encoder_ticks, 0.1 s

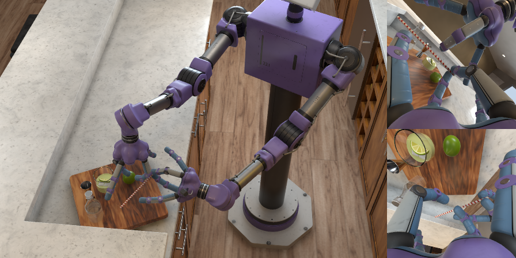R joints 74 -2 37 47 -126 -48, 840 -218 190, 19 6 -98, -8 100 4, 23, tips 0 -21 163, 140 0 163, 0 22 163, -146 0 158. L joints 44 -15 46 -114 77 -111, 772 -166 174, 26 -96 14, 2 15 99, 1, tips 0 11 179, 122 0 174, 0 -10 179, -122 0 174. Camera 1589 645 1605, -55 -42 -72, -57 82 -4
2895,2025,2473,2577,620,1503,23,0,-21,163,140,0,163,0,22,163,-146,0,158,2544,1882,2573,756,2922,784,1,0,11,179,122,0,174,0,-10,179,-122,0,174

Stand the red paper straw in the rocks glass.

2852,2069,2540,2615,627,1403,23,0,-21,162,144,0,160,0,22,163,-145,0,158,2555,1876,2570,749,2906,850,0,0,5,176,122,0,174,0,-2,174,-122,0,174
